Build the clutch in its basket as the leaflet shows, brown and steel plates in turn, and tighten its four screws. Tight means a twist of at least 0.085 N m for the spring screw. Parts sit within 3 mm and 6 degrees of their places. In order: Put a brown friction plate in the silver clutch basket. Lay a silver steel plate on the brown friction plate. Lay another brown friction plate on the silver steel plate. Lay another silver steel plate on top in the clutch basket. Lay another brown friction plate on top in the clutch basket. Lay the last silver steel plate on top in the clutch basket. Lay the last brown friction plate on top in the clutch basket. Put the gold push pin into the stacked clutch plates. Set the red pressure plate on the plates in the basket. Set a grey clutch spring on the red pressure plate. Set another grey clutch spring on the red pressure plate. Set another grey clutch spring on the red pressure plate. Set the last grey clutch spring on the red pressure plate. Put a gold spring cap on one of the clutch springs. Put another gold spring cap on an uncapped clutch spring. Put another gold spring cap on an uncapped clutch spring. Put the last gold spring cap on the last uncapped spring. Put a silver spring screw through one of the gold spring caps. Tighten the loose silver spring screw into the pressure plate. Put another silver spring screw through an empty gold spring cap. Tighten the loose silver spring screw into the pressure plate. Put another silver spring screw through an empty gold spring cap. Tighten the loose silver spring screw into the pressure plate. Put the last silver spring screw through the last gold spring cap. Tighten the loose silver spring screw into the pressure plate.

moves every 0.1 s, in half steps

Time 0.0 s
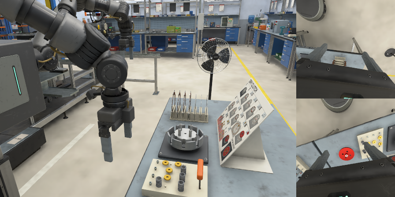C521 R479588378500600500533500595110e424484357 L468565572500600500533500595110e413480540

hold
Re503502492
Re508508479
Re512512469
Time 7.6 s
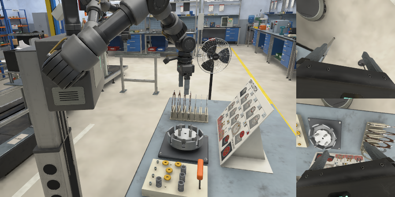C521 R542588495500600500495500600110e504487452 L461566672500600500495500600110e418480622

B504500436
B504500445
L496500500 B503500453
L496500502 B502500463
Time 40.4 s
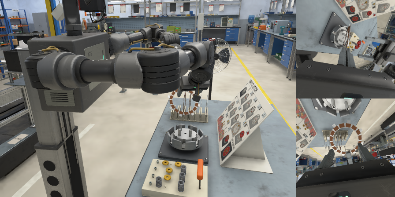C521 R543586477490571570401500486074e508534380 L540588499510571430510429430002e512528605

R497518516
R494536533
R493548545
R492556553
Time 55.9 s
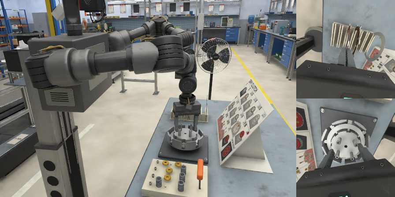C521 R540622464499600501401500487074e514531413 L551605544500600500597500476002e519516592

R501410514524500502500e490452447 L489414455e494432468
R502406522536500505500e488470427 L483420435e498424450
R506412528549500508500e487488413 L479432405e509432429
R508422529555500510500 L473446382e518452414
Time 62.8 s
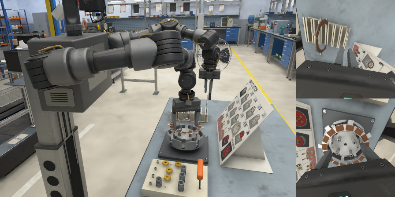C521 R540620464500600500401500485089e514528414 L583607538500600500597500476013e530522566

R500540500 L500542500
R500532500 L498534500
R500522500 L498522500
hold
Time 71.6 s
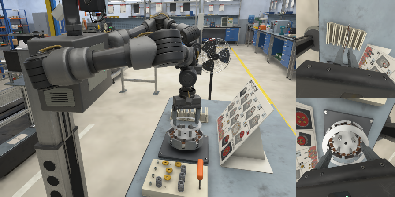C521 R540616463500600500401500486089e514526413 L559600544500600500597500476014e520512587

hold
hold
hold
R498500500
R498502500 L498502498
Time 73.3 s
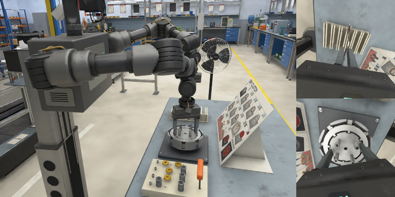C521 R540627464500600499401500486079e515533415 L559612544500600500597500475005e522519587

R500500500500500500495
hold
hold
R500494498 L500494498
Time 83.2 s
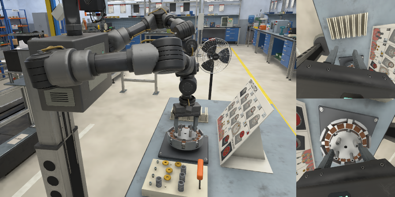C521 R540624464499600500401499486075e515532415 L552594532500600500583500444045e520505581

R500446498
R501454488
R502472472
R505488439
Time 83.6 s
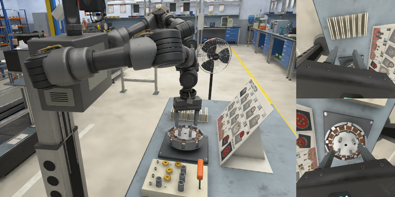C521 R540617461499600500401499486075e514526412 L551594533500600500583500444045e520505581

R511496411500500500460
R513502385500500500460
R515504373500500500460e480492399
R512512369500500498473e477496401
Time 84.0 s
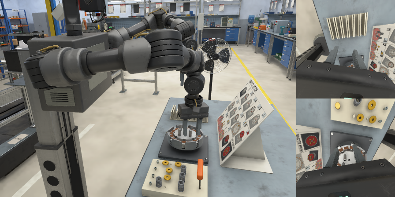C521 R543617440499600500401499486036e511525396 L552594532500600500583500444045e520505581

R513522373e475504410
R513538377
R513548385
R511544411
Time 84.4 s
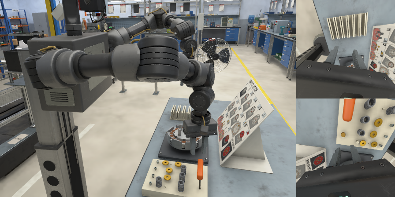C521 R545624417500600500401500486031e507528380 L551594532500600500583500444045e520505581

R507532439
R504514472
R499506490
hold
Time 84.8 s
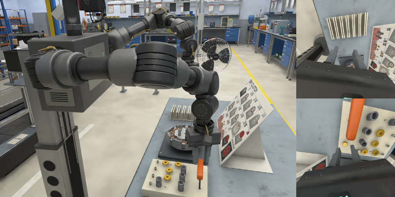C521 R546627411500600500401500486031e505531375 L551594532500600500583500444045e520505581

hold
hold
hold
R502504500
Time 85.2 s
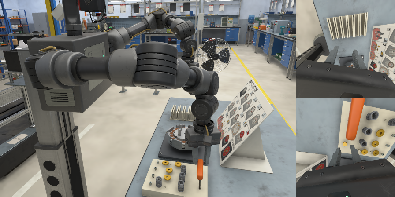C521 R546627411500600500401500486031e505531375 L552594532500600500583500444045e520505581

R502512502
R502526502
R504536502
R504542500
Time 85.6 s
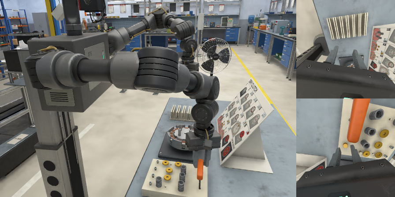C521 R546632412500600500401500486031e506534376 L551594532500600500583500444045e520505581

R502542500
R500534500
R498524500
hold
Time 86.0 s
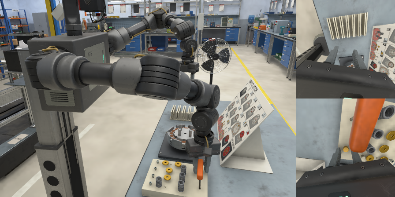C521 R547638412500600500401500486031e506538377 L552594532500600500583500444045e520505581

hold
hold
R500500500500500500470
hold
hold
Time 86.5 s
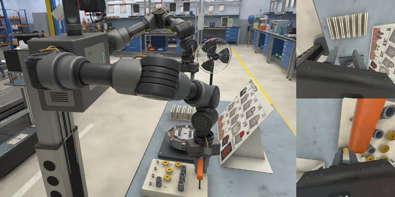C521 R546639412500600500401500486017e506539377 L551594532500600500583500444045e520505581

hold
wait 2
R500488500
R500474500
R500448500e496458496
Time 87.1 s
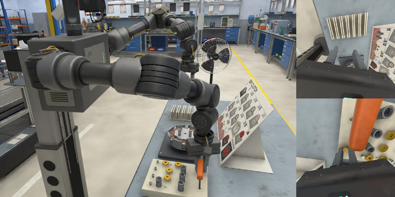C521 R546637412500600500401500486017e506538377 L552594532500600500583500444045e520505581

R500426502
R499410510500502500500
R496404522500506500500
R493408547500510500500
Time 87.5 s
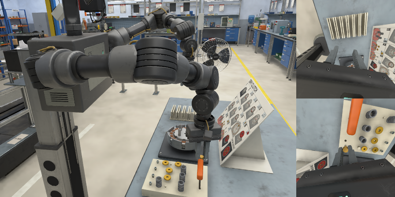C521 R546621414500600500401500487017e505527376 L551594532500600500583500444045e520505581

R491414569500514500500
R487432599500520500500e515452563
R483452620500526502500e518452585
R482476632500528502500e523472599
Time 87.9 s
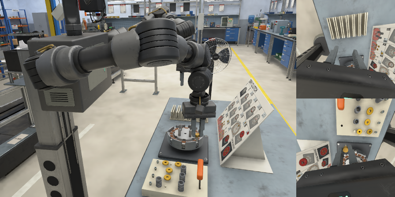C521 R544608430500600500400500499017e507518386 L551594532500600500583500444045e520505581

R482490636500530500500e526496602
R483502628500528500500e523512597
R484510613502526500500e517508595
R487524591502520500500e510504579
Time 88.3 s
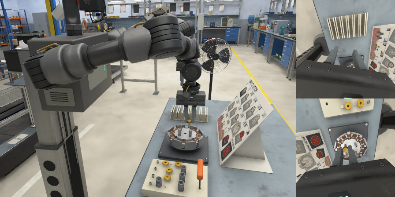C521 R541608454500600500402500518017e511518405 L552594532500600500583500444045e520505581

R491534567502514500500
R495542538500508500500
R497544518
R498538504
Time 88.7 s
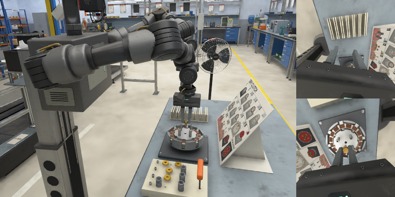C521 R540615464500600500403500525017e513521414 L551594533500600500583500444045e520505581

R500526500
R500516500
R500512500
R498510500
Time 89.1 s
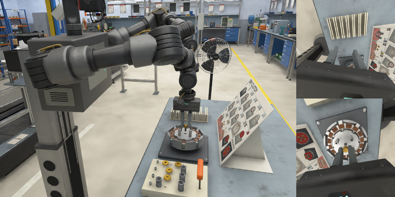C521 R540619464500600500403500525017e514524415 L551594532500600500583500444045e520505581

R500508500
hold
hold
hold
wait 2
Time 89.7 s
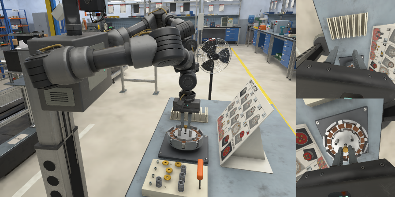C521 R540620464500600500403500525017e514525415 L551594532500600500583500444045e520505581

hold
R498504500
R498506500
R498510500
R500510500
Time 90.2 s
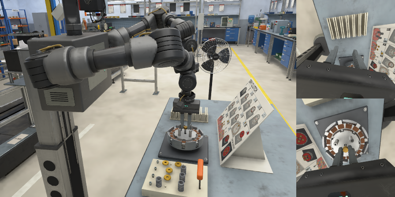C521 R540621464500600500403500525017e514526415 L551594532500600500583500444045e520505581

R500512500
R500512500
R500512500
R500512500
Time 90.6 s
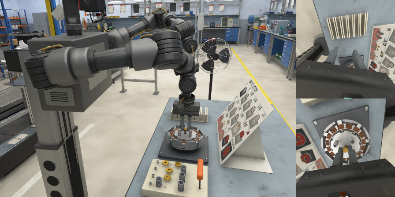C521 R540624464500600500403500525017e514528415 L552594532500600500583500444045e520505581

R500510500
R498510500
R498512500
R500512500
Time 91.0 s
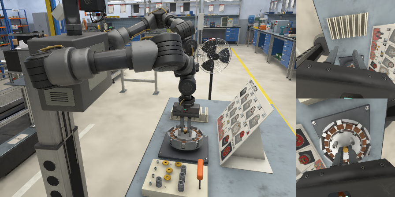C521 R540626464500600500403500525017e514529415 L552594532500600500583500444045e520505581

R500512500
R500508500
hold
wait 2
R500502500500500500515
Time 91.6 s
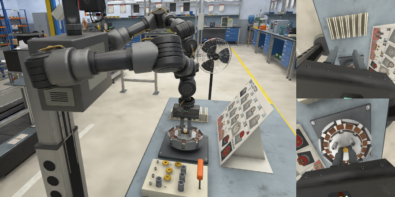C521 R540627464500600500403500525017e514531415 L551594532500600500583500444045e520505581

R500502500500500500510
hold
hold
hold
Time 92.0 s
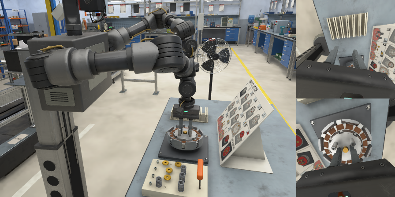C521 R540627464500600500403500525027e515531415 L552594532500600500583500444045e520505581

hold
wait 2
R500488500
R500474498500500500519
R500448498e493458492
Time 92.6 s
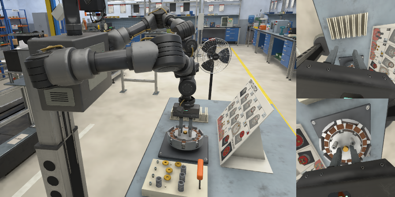C521 R540625464500600500403500525027e514529415 L552594532500600500583500444045e520505581

R498432496e491446491
R495432484
R491448465500498500500
R486472427500494500500
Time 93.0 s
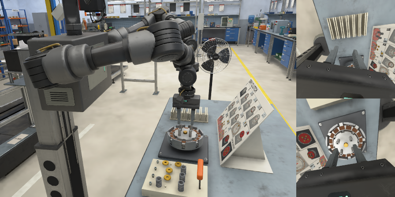C521 R539614461500600500403500524046e513520411 L551594533500600500583500444045e520505581

R482488395500492500500
R476498371500490500500
R474500364500490500500e467486376
R472500362500490500500e459486379
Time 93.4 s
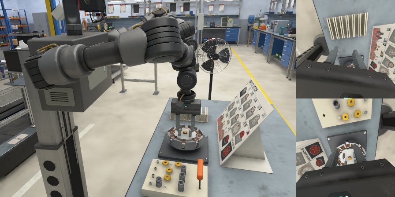C521 R535612440501600500402501518046e508518391 L552594532500600500583500444045e520505581

R472500364500490502500e451486381
R472500366500490502500
R474500366500490502500
R474500364500490500500
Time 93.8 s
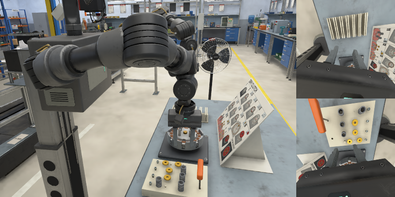C521 R530612414500600501401500512046e498516369 L552594533500600500583500444045e520505581

R474500364500490500500e431498405
R472504364498490500500e427502409
R472512366498490500500e428506419
R474528364498490500500
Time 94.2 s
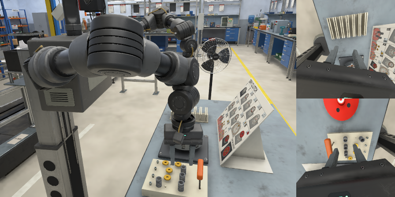C521 R525613389500600500400500505046e484517351 L551594532500600500583500444045e520505581

R476546365500490500500e430546425
R476560369500492500500e435560433
R477564375500492500500e440562442
R481552401498494500500e455552459
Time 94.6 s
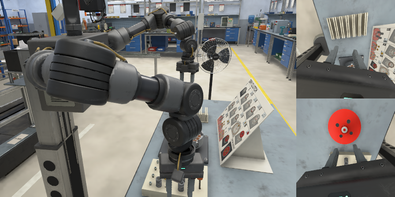C521 R520623364500600501400500499046e472526338 L551594532500600500583500444045e520505581

R485536435498494500500
R494516470 L500500502
R499506492
hold
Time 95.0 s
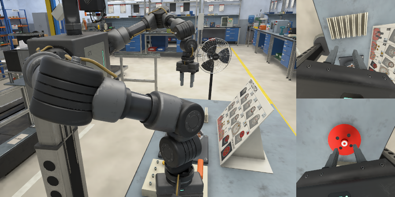C521 R518628355500600500400500496046e468531335 L551594532500600500583500444045e520505581

hold
hold
R500504500
R502510500
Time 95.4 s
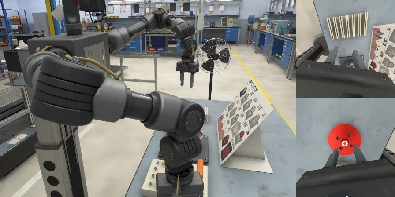C521 R518628355500600500400500497046e468531335 L552594532500600500583500444045e520505581

R504524502
R506534502
R506542502500498500500
R504544500
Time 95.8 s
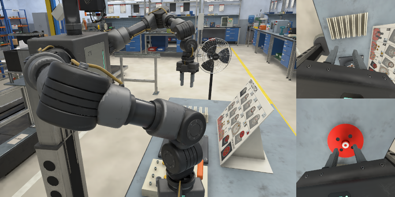C521 R519634355500600500400500496046e470534336 L552594532500600500583500444045e520505581

R500544500
R500540500
R500530500
R500520500
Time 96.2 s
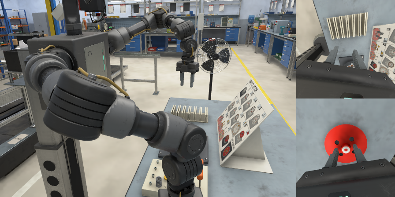C521 R519641355500600500400500496046e472539337 L552594532500600500583500444045e520505581

R500510500
hold
hold
R500500502500500500460
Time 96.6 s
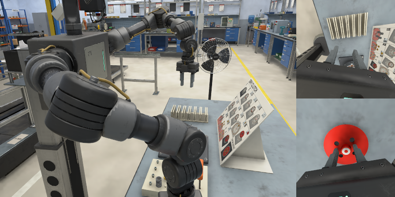C521 R519643355500600500400500496046e472539337 L552594532500600500583500444045e520505581

R500500502500500500460
R500500500500500500460
R500498500500500500468
hold
hold
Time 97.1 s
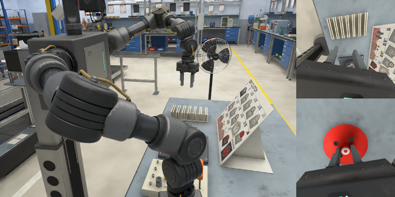C521 R519643355500600500400500496032e472539337 L552594532500600500583500444045e520505581

R500488500
R498472502
R495446516500502498500
R491424537e490456497
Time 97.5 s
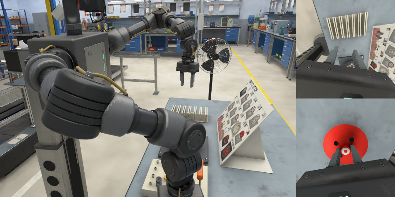C521 R519637357500600500400500496032e471537336 L552594532500600500583500444045e520505581

R487408571500504500500e500444506
R481402600500506502500
R483406622500510502500
R485416627500510500500
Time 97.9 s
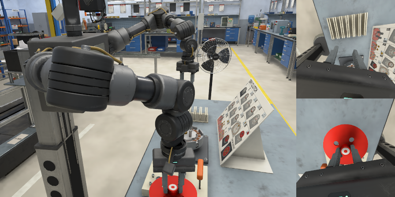C521 R516620375500600500400500501032e472527339 L552594532500600500583500444045e520505581

R490442629500510500500
R495464627500508500500e567468561
R502484628502508502500e576478573
R507492626502508502500e579488584
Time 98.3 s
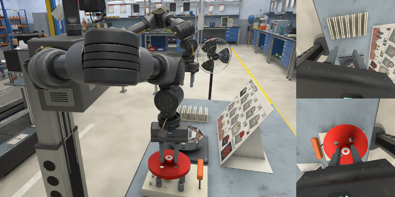C521 R516613399500600500400500507032e484521349 L552594532500600500583500444045e520505581

R513498625500510502500e577494589
R519498625500510500500e573494597
R525498624500510500500
R529498622502508500500
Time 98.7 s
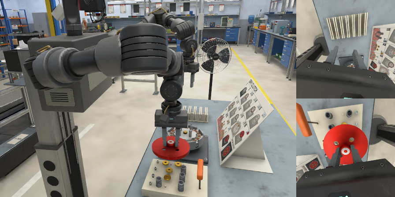C521 R520613422500600500401500513032e499520367 L552594532500600500583500444045e520505581

R537498620502508500500
R543498617500510498500
R547498617500510500500e541492623
R553498614500510498500e531480626
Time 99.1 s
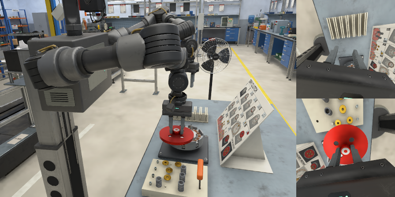C521 R528613444499600500402499520032e509521389 L552594532500600500583500444045e520505581

R558496610500508498500e523484621
R558498602500508498500e516498613
R548498579502506500500
R534498552502504500500
